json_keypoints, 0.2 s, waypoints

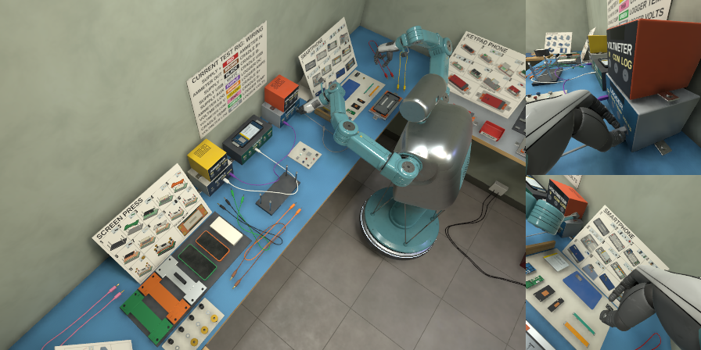R 469 -309 221, 0 4 -100, 100 -7 0, 11, tips 15 28 124, 15 65 125, 6 44 75. L 745 23 43, 64 -11 -76, -16 -99 0, 2, tips 17 -35 124, 16 -59 126, 6 -45 63. Base. Camera 243 1246 1474, 27 -46 -85, -86 -51 -1
{"right": {"points": [469.3, -314.1, 340.8, 453.9, -308.4, 220.9, 484.7, -310.5, 220.8], "thumb": [15.2, 28.4, 124.1], "index": [15.3, 64.9, 125.3], "middle": [6.2, 43.8, 74.6]}, "left": {"points": [668.6, 36.3, 134.9, 743.1, 12.6, 43.2, 746.6, 34.2, 43.1], "thumb": [16.9, -35.2, 123.9], "index": [16.3, -59.1, 125.8], "middle": [6.4, -45.2, 62.9]}, "base": [0.0, 0.0, 0.000]}

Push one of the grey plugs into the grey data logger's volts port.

{"right": {"points": [469.8, -313.2, 340.1, 453.9, -307.3, 220.3, 485.2, -309.5, 220.2], "thumb": [15.4, 28.2, 124.6], "index": [15.3, 65.5, 124.6], "middle": [6.1, 43.7, 73.7]}, "left": {"points": [653.8, 40.3, 147.4, 727.9, 15.2, 55.7, 731.9, 39.5, 55.6], "thumb": [15.9, -31.8, 123.4], "index": [15.3, -62.0, 125.3], "middle": [6.4, -45.2, 63.9]}, "base": [0.2, 0.6, 0.001]}
